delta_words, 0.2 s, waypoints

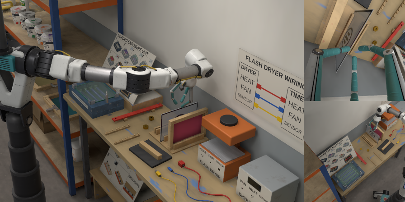R 157 1126 1915, -18 95 26, -52 -32 79, 25, tips 0 -19 199, 17 9 199, -16 10 199. Base. Camera 1331, 1 50 86, 100 -1 0

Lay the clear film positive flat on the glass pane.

R left 1 down 12 near 1 tipaway 0 open 1t500500500i500500500m499500500 B500500500
